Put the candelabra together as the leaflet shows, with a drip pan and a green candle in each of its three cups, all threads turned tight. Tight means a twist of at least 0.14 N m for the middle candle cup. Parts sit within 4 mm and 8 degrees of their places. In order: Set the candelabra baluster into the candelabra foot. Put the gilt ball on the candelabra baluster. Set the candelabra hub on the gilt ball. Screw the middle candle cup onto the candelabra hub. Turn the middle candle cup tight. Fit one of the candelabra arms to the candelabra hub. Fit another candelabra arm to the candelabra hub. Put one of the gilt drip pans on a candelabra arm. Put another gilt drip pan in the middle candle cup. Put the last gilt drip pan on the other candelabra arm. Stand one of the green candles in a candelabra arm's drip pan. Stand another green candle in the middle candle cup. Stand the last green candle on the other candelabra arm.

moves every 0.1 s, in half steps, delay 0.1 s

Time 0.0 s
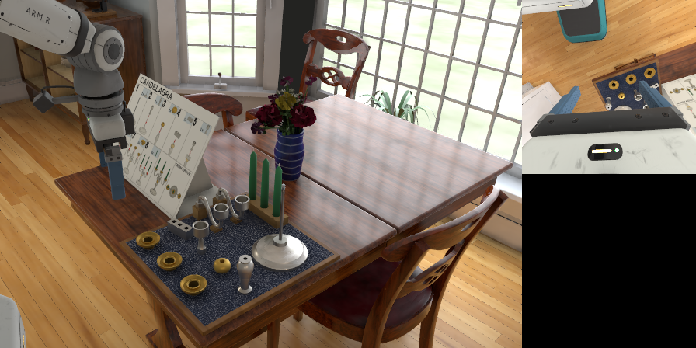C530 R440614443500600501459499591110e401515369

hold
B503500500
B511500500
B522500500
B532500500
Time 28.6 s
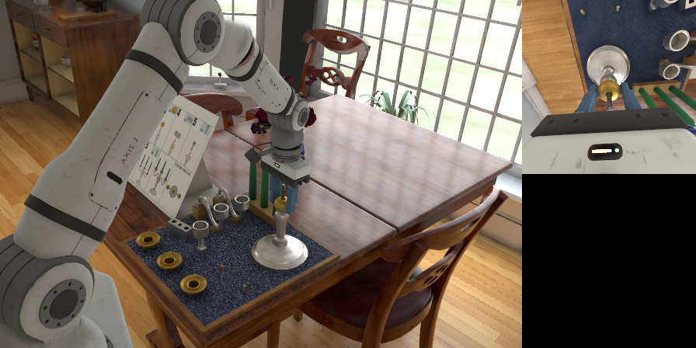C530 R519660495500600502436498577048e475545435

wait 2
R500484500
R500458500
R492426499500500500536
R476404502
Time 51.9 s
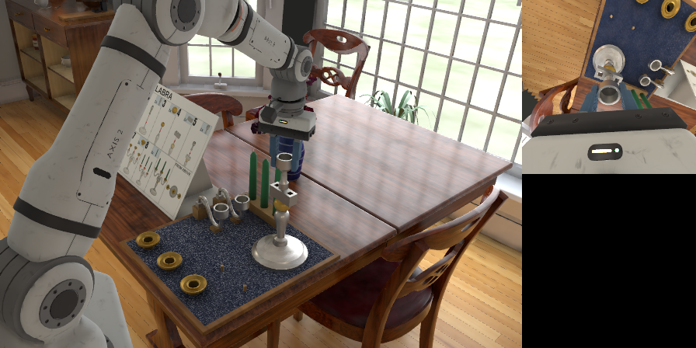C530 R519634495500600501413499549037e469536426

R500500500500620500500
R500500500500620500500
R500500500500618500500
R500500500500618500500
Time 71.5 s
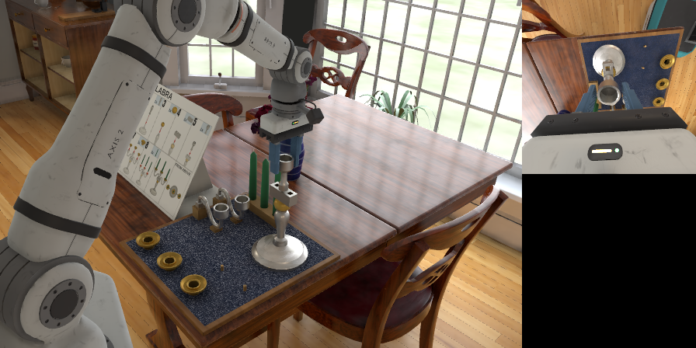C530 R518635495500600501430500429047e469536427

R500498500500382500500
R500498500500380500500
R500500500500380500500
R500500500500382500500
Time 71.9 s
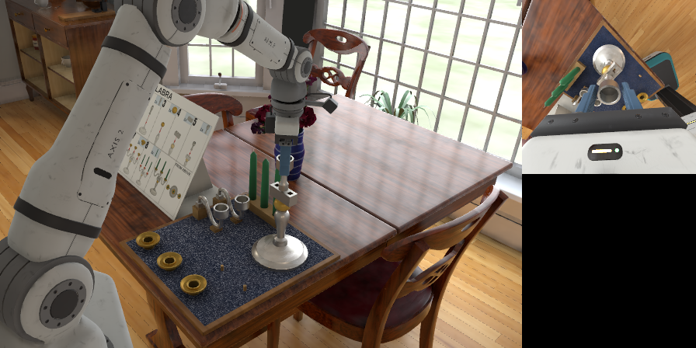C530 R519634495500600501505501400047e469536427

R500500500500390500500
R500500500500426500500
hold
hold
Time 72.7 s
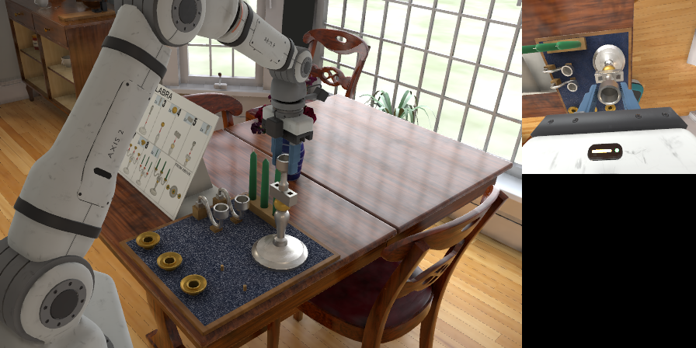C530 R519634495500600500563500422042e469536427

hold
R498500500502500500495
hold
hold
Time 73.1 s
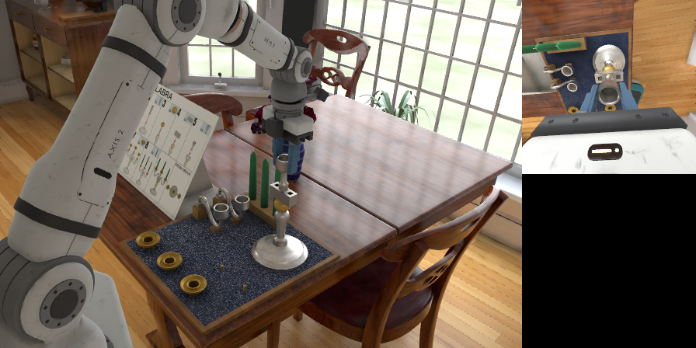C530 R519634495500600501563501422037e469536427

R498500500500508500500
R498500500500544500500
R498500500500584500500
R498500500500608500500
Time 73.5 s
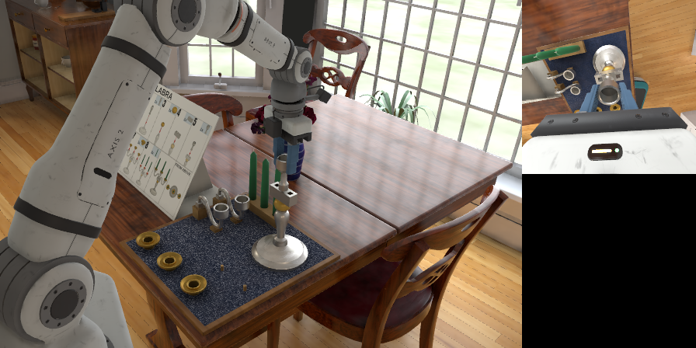C530 R519634495500600501540501408037e469536427

R498500500500614502500
R498500500500614502500
R498500500500614500500
R498500500500614500500
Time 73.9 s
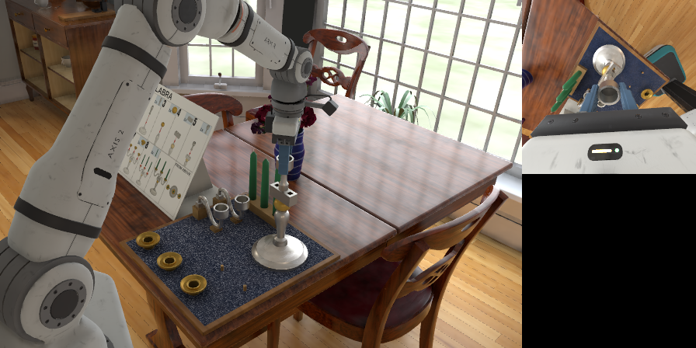C530 R519634495500600501473501404037e469536427

R498500500500612500500
R498500500500612500500
R498500500500612500500
R498500500500614500500
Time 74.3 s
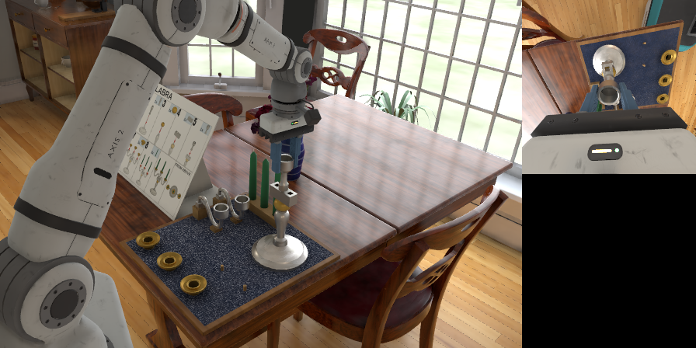C530 R519635495500600501413501451037e469536427

R498500500500614500500
R500500500500612500500
R500500500500612500500
R500500500500612500500
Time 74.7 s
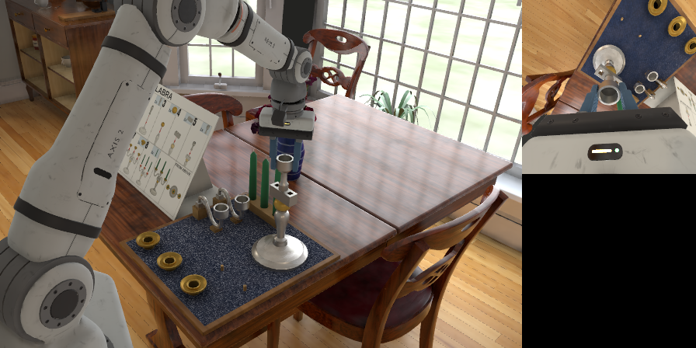C530 R519635495500600501403500526037e469536427

R500500500500614500500
R500500500500612500500
R500500500500612500500
R500500500500612500500
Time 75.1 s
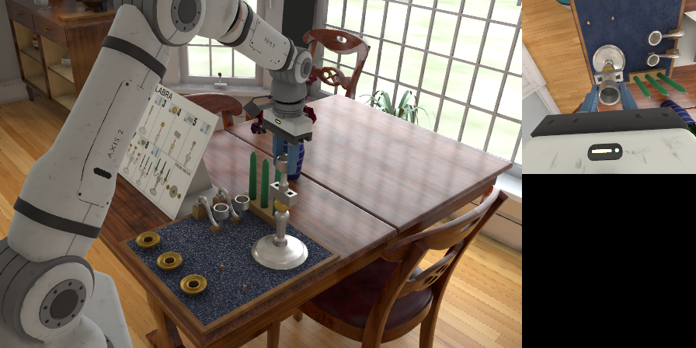C530 R518635495500600501449499586037e469536427

R500500500500614500500
R500500500500614500500
R500500500500612500500
R500500500500612500500
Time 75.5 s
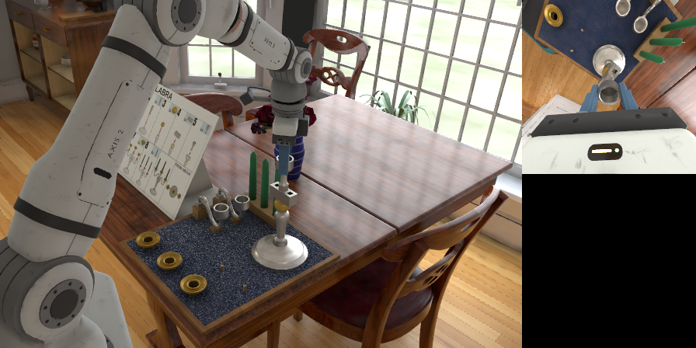C530 R518635495500600501525499597037e469536427

R500500500500612500500
R500500500500614500500
R500500500500606500500
R500500500500570500500
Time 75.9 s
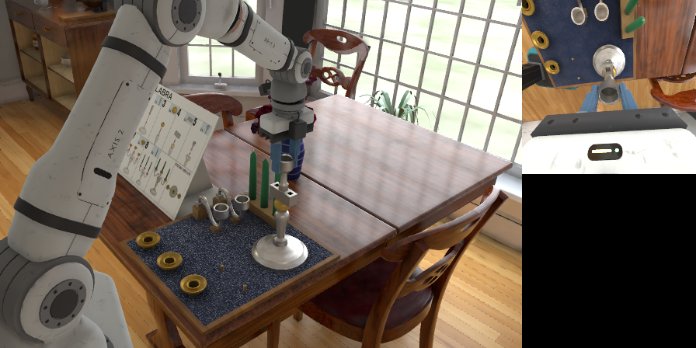C530 R518635495500600501585500552037e469536427

R500500500500532500500
hold
hold
R500500500500500500512
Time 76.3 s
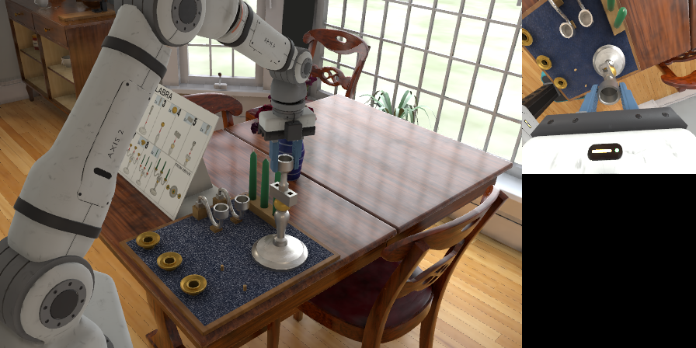C530 R519635495500600501594500533038e469536427

hold
hold
hold
R500494500
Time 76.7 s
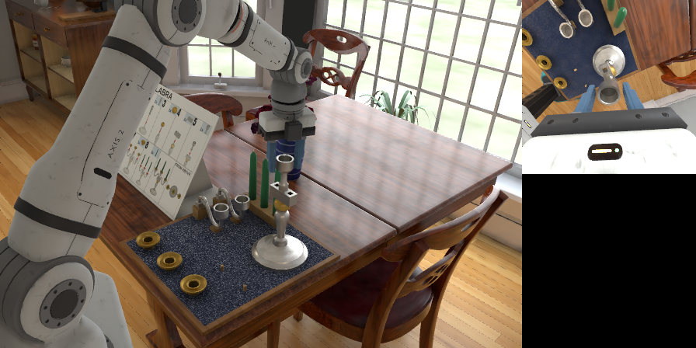C530 R519635495500600501594500533050e469536427

R498472500
R494450503500492500480
R476454514500462498500
R456474530497430496500
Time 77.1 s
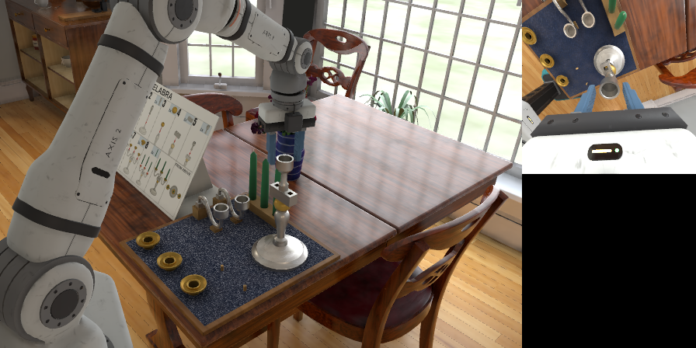C530 R518628496500600501593499536050e468535426

R444500540495410495500
R442512542497404494500
R444520540497402494500
R444524538499404494500
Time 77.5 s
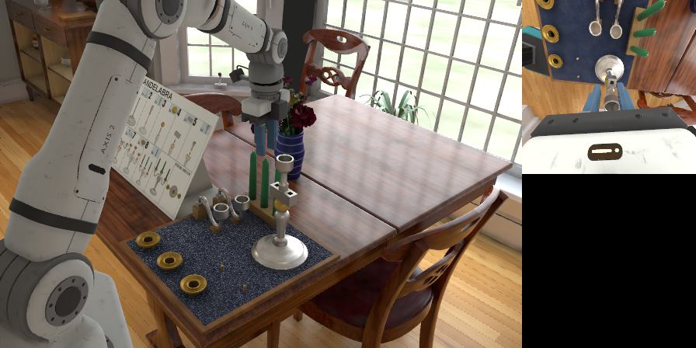C530 R507628503504600500555498584030e463534428

R446530538499404494500
R450532537501404496500
R453538536501402496500
R453542536503404495500
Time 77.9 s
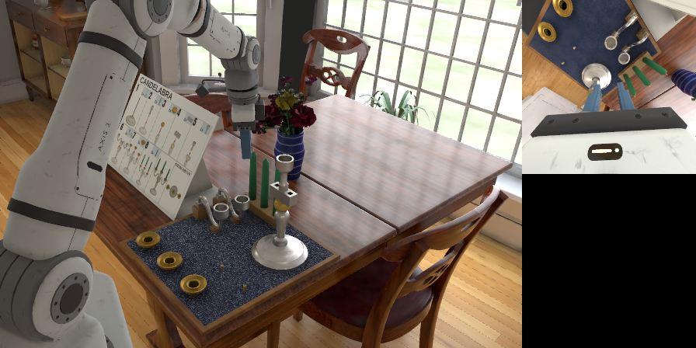C530 R496634511507600504491497600030e458535432

R455546534505404495500
R455548532506404497500
R459550531506402497500
R457554532506402497500
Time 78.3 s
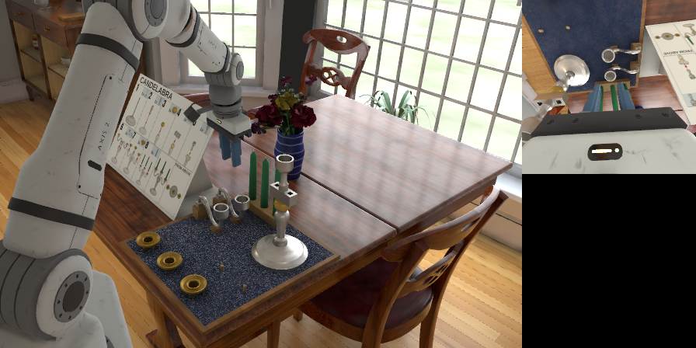C530 R487644518506599511431496572030e456538436

R459558531508404497500
R458558529508404497500
R460558527508404497500
R458556527508402497500
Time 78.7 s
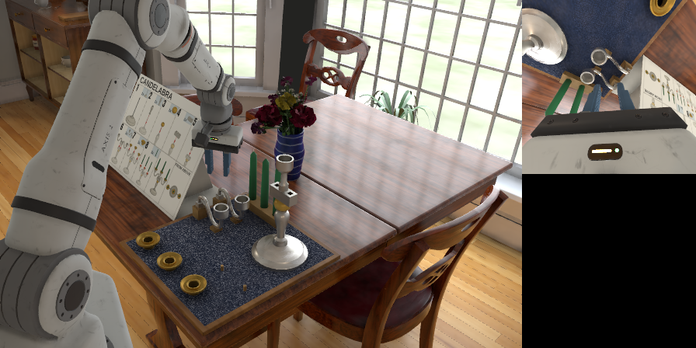C530 R478657524498598518400497505030e455544443

R460556527508404497500
R462554525506410499500
R471542519504430499500
R480528514504450499500
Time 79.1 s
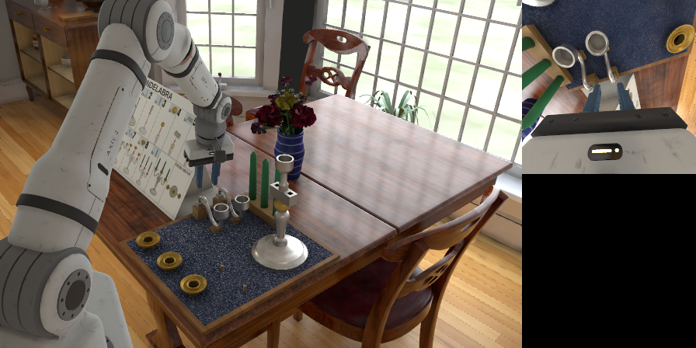C530 R471667529489598518412499452030e456550449

R489514506504472499500
R492508503502486500500
hold
hold
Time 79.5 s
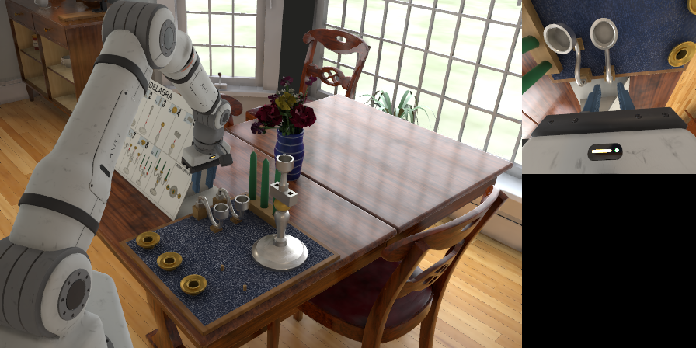C530 R469670530486598517423500437030e456553452

R500500500500500500500
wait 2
R500520498
R502542498
R502554498
R500544500500500500470
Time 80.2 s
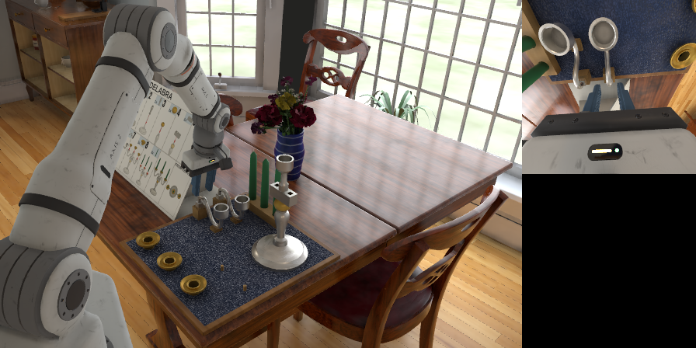C530 R469674530486598517423500437030e456555454

R500526498
hold
hold
hold
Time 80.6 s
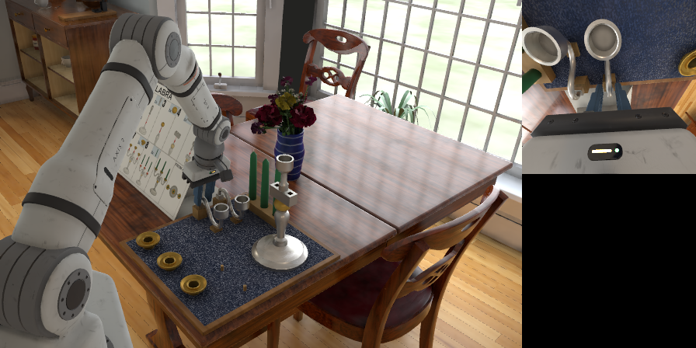C530 R469680530486598517423500437013e457559456

hold
R500494500
R500468500
R501440494
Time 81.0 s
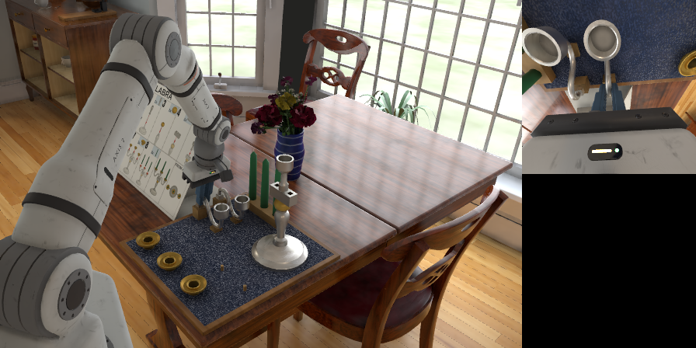C530 R469680530486598517423500437010e457559456

R510416464
R520410430
R530410404
R536414390498500498500
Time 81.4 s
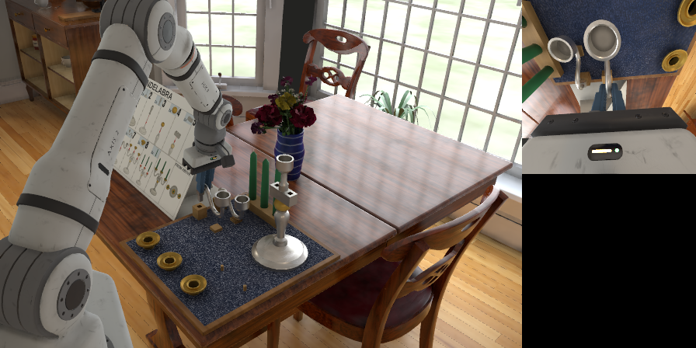C530 R471666524487598518423501437010e456548447

R542420387
R550424390
R568430399
R584436409
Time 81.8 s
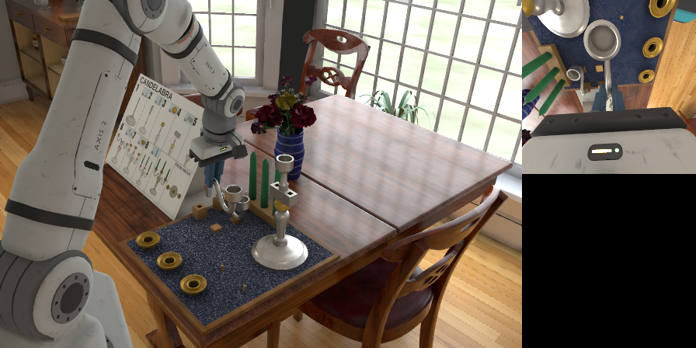C530 R479649502487598518422501437010e457532428

R605446423
R619456437498500498500
R630468451
R627476460498500498500
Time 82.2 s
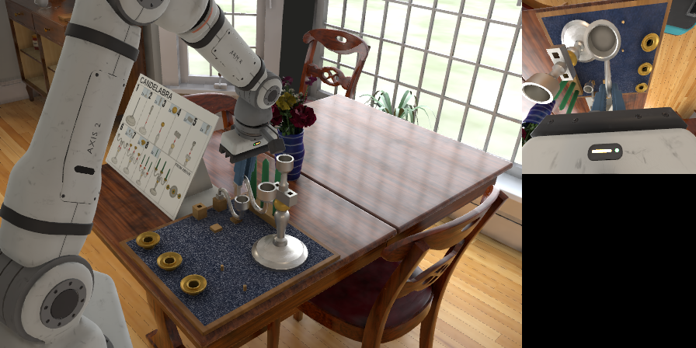C530 R499638486487598517422501437010e461527416

R602482470
R572486480
R539492489
R520496497
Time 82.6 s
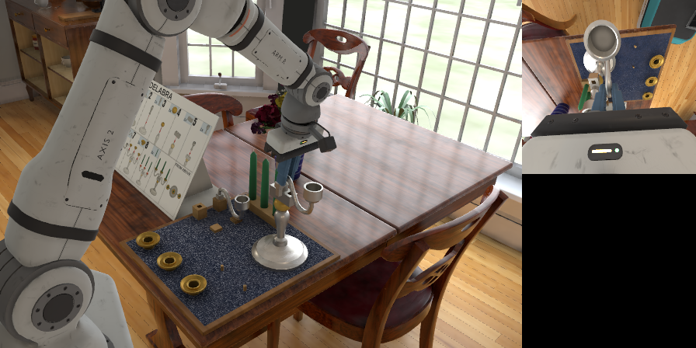C530 R519634480488598516423501437010e470530414

R508498499
hold
hold
hold
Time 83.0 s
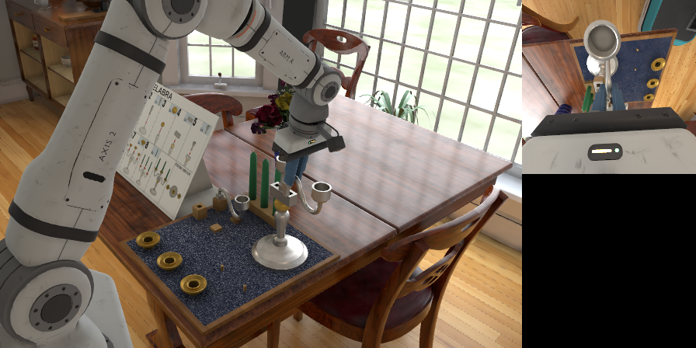C530 R522634479488598516423501437010e471530414

R508502513
R517504526
R518506535
R512506536
R503504528
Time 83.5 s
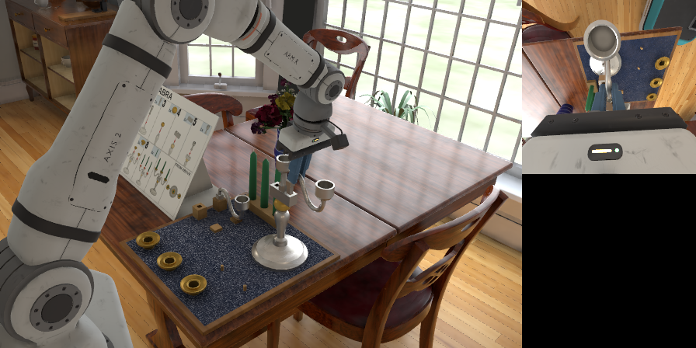C530 R524634484488598516423501437010e474533417

R499504520
R498506511
R498510502
R500514498
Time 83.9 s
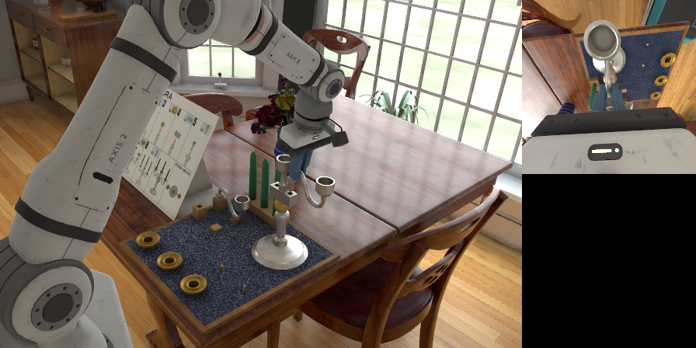C530 R525636488488598516423501437010e475535420

R500514498
hold
R500502500
hold
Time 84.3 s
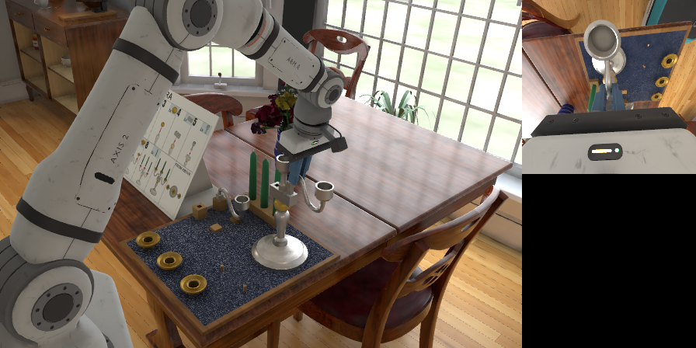C530 R525638488488598516423501437010e475536420

hold
R500506500
R500516500
R500522500
R500520500
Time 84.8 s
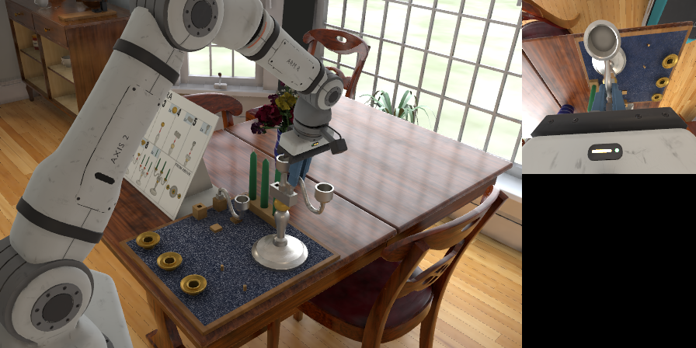C530 R525640488488598516423501437010e476536421

hold
hold
R500500500
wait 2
R500500500500500498514
hold
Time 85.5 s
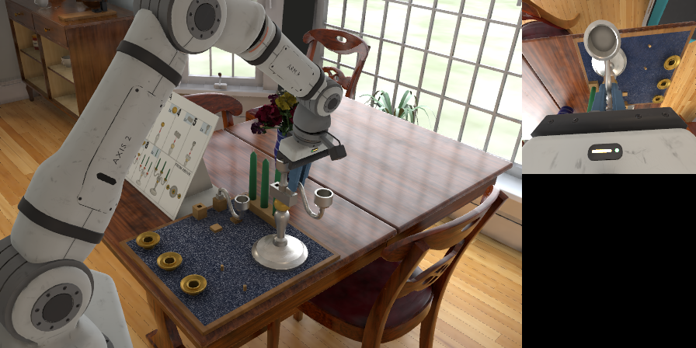C530 R525642488488598516423501437010e477537422

hold
hold
hold
R500500500
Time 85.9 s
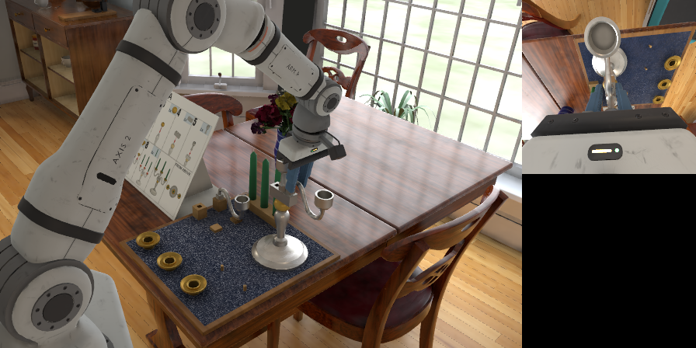C530 R525642488489598516423501437024e476537422

R502488498
R505464493
R507430491
R507400491
R490402512500500500506
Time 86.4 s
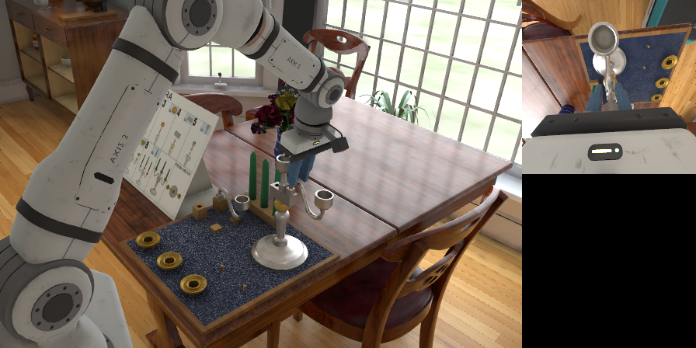C530 R526636487489598516423501437024e475535419

R458428550
R431464583
R420482599500500502500
R421504597
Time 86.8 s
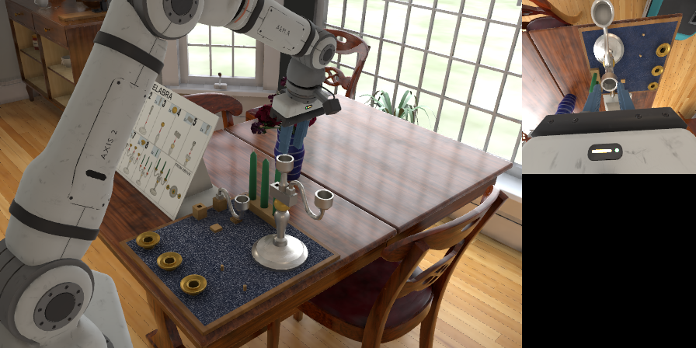C530 R519621495489598516423501437030e469532419

R424528592
R430556587
R437574580
R443588571
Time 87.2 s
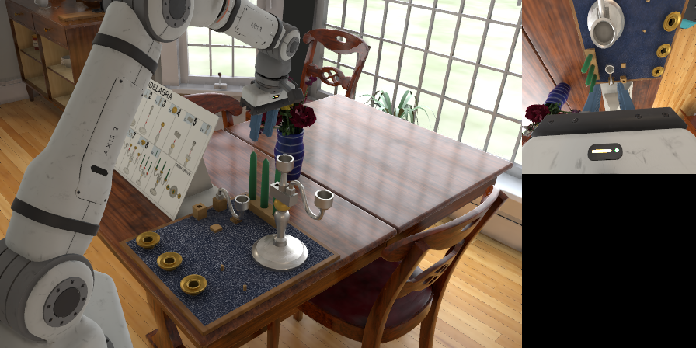C530 R502627516488598516423501437030e465538433

R448596564502500502500
R451602559
R453606557
R455604554
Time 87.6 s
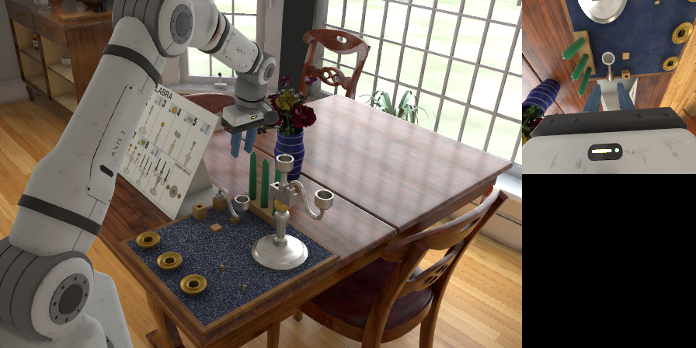C530 R493644527487598516423500437030e464546442

R456602554
R465586545
R473564533
R485536519
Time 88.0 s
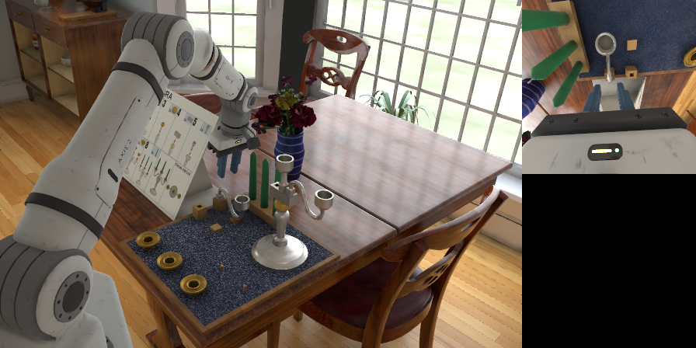C530 R484664538487598516422500437030e463559454

R491520510
hold
hold
R500500500
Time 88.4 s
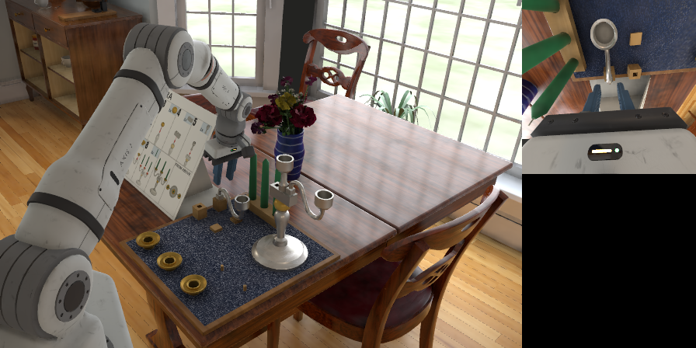C530 R482670540487598517422501437030e462563457

hold
hold
R500520500
R500542498
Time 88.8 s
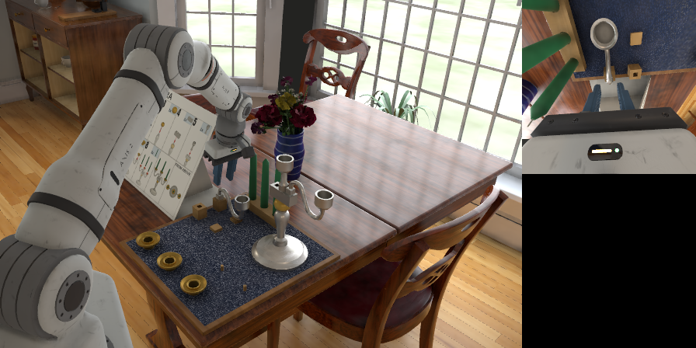C530 R482670541487598517422501437030e462563457

R500554500500500502500
R500544500500500502470
R500524500
hold
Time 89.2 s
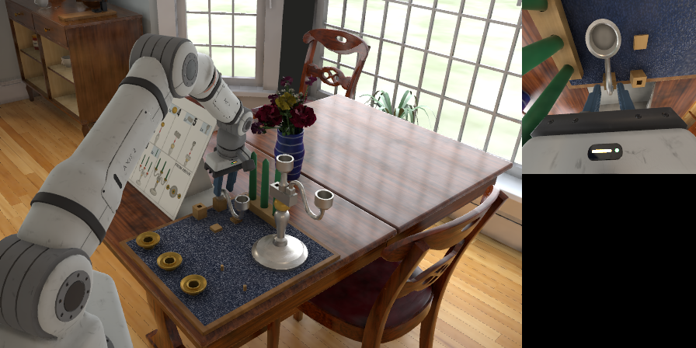C530 R482679540486598517422500437030e463568459

hold
hold
hold
R500494500
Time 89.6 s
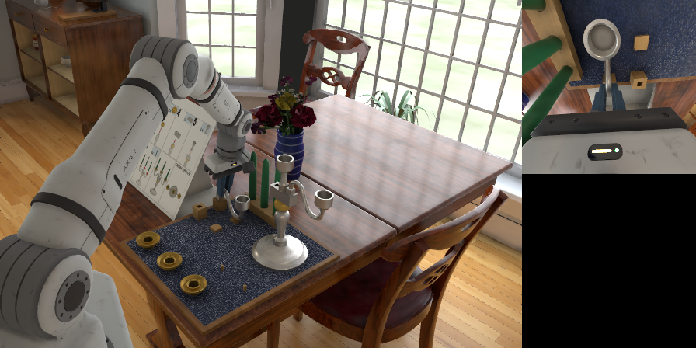C530 R482680541486598517422500437010e463568460

R500472500
R502444498500504500500
R506426489500532500500
R513424480500562500500
